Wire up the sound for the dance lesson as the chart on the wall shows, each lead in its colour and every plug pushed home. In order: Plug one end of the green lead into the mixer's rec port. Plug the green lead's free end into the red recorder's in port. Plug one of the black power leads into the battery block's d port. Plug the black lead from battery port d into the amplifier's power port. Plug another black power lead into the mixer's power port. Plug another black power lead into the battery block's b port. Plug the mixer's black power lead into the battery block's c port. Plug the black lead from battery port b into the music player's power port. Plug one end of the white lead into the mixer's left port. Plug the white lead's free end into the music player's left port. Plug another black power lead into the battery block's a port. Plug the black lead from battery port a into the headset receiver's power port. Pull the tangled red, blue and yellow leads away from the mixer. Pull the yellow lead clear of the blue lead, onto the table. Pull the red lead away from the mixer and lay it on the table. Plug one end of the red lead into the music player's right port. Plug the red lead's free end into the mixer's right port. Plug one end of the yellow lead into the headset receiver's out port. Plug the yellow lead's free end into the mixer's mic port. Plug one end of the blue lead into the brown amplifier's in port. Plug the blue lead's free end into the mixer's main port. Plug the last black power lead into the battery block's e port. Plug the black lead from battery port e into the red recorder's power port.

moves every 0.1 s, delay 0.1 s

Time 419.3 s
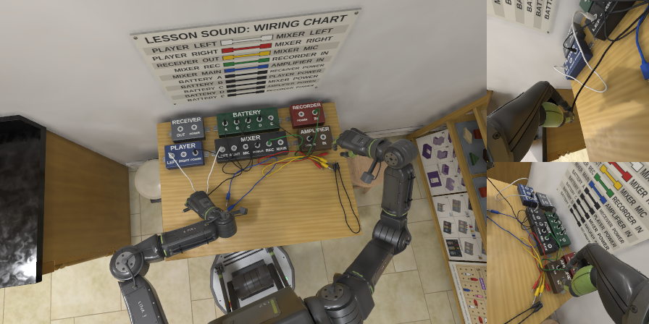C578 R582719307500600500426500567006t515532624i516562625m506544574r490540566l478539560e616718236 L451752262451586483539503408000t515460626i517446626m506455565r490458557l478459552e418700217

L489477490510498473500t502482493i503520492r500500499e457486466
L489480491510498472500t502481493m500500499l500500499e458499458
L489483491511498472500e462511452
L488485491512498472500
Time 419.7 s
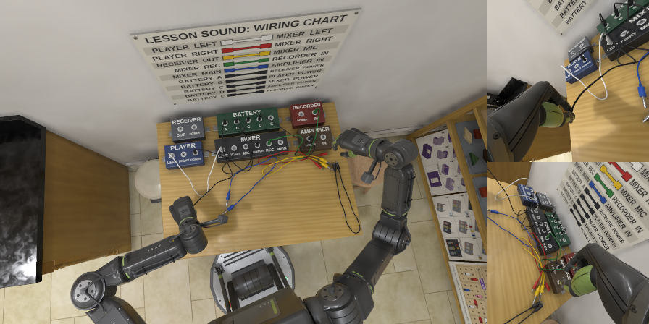C578 R582719307500600500426500567006t515532624i516562625m506544574r490540566l478539560e616718236 L448743259490599497542502409000t514460625i516446626m506455563r490457556l478458551e398693202

L487488492512498472500t502483494i503519493
L487490492512498473500t502481493i504520492
L487492492512498474500i501520492
L488493493511498477500
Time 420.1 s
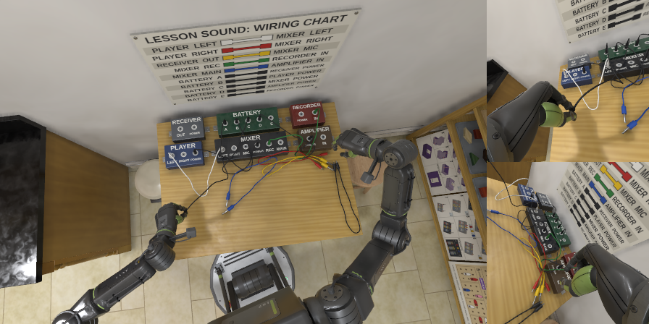C578 R582719306500600500426500567006t515532624i516562625m506544574r490540566l478539560e616718236 L445738256530594516545500411000t516460626i519447626m506455563r490458556l478458551e385698177

L489495494509499481500
L490497495507499485500t501483494i502518493r500499499
L493498497505499490500t501485495i502516494
L497499498t499489497i498512496
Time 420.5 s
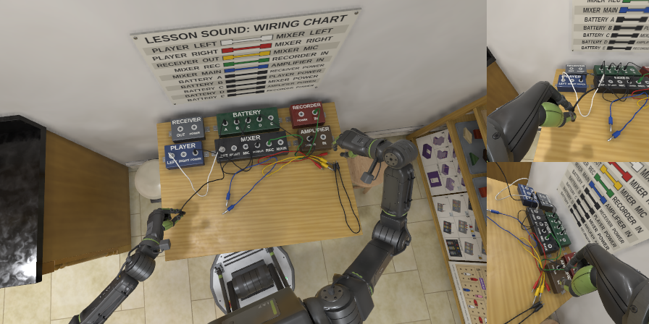C578 R582719306500600500426500567006t515532624i516562625m506544574r490540566l478539560e616718236 L441736254553580528547500412000t519461626i523447626m506455563r490457556l478458551e381699158

L499499499501500499500m500500501r500500501l501500501
Lr500501502
Lm500500502
Ll500501501
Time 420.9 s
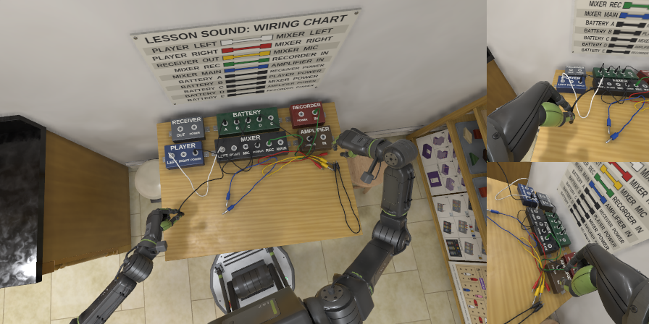C578 R582719307500600500426500567006t515532624i516562625m506544574r490540566l478539560e616718236 L441735255554579529547500412000t514460626i516446626m506455564r490457557l479458551e381699156

hold
B503500495
B511501482
B522502465
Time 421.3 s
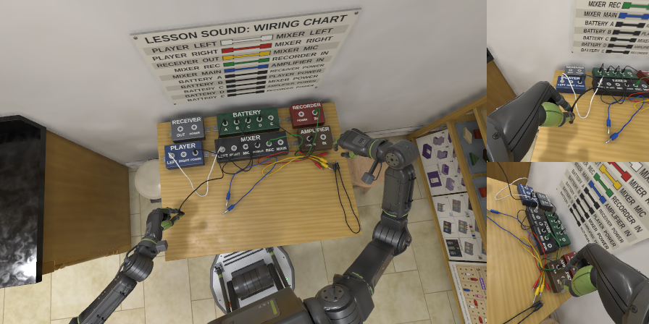C578 R584719306500600500427500568006t515532624i516562625m506544574r490540566l478539560e616718236 L441735256555579528546500411000t514460626i516446626m506455565r490458558l478459552e381699157

B532502450
B537502442
B538502441
B534502447
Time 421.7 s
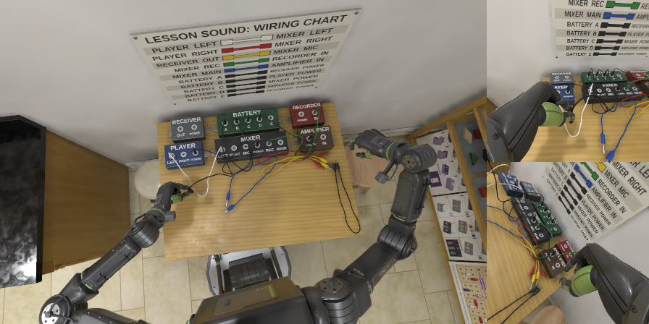C578 R599719307500600500438500578006t515532624i516562625m506544574r490540566l478539560e620718232 L450736279558579520532500405000t514460626i516446626m506455565r490458558l478459552e376699187

B525502460
L501497494 B514501477
hold
hold
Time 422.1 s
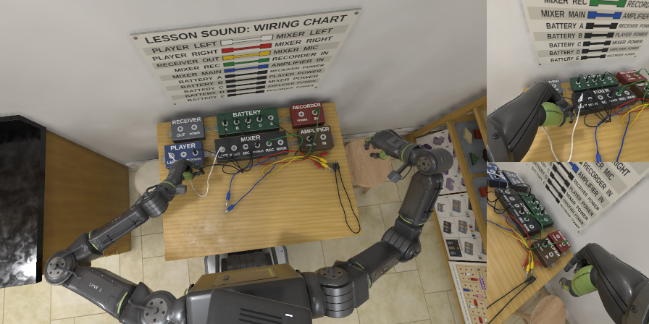C578 R609720306500600500446500584006t515532624i516562625m506544574r490540566l478539560e623718228 L459736294560579513522500402000t514460626i516446626m506455565r490458558l478459552e375699213

hold
hold
hold
hold
